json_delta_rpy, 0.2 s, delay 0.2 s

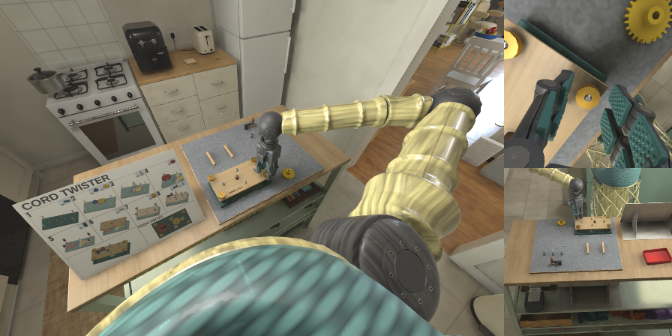R 472 -383 999, 0 0 -100, -98 -22 0, 42. Base. Head -36 50. Camera 113 -46 1593, 52 -38 -76, -59 -81 0

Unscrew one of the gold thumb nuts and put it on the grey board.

{"arm": {"position": {"x": 0.2, "y": 0.2, "z": -0.9}}}
